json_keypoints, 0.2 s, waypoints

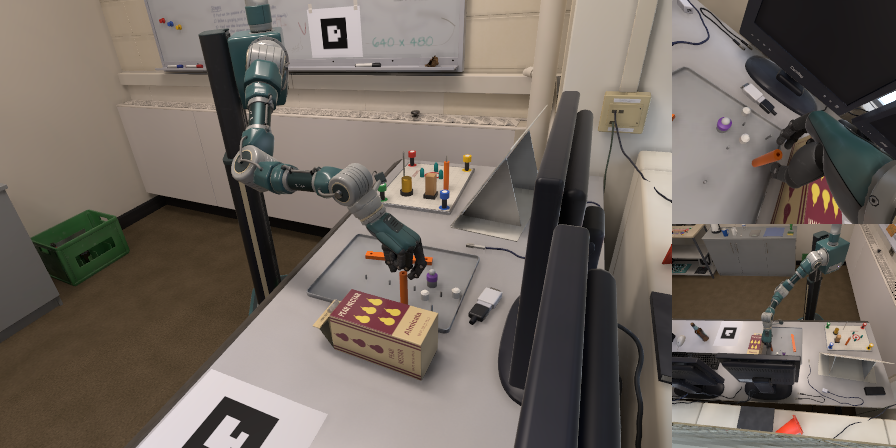R 328 -715 850, 0 0 -100, 82 -57 0, 29, tips 15 25 124, 23 68 126, 6 69 125, -10 40 66, -21 39 59. Base. Camera 174 -1490 1420, 2 87 -49, 99 -8 -10
{"arm": {"points": [327.9, -714.9, 970.4, 307.6, -701.1, 850.4, 347.6, -729.2, 850.4], "thumb": [15.2, 24.7, 124.3], "index": [23.3, 68.2, 125.9], "middle": [5.9, 69.0, 125.1], "ring": [-10.1, 40.2, 65.8], "little": [-21.1, 39.3, 59.2]}, "base": [0.0, 0.0, 0.000]}

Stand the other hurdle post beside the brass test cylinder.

{"arm": {"points": [327.7, -714.7, 948.4, 310.9, -703.4, 828.4, 344.2, -726.8, 828.4], "thumb": [15.2, 29.1, 124.3], "index": [23.3, 61.8, 124.8], "middle": [5.9, 64.1, 125.1], "ring": [-10.2, 40.4, 65.4], "little": [-20.8, 39.4, 59.2]}, "base": [-0.1, 0.0, 0.000]}
